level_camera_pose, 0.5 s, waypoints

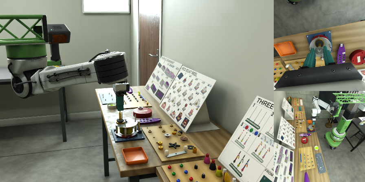R -85 413 1180, 0 100 0, -23 0 97, 29. Base. Camera 564, 0 27 96, 100 1 0
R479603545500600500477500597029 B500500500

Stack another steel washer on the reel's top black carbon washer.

R479604545500600500477500597000
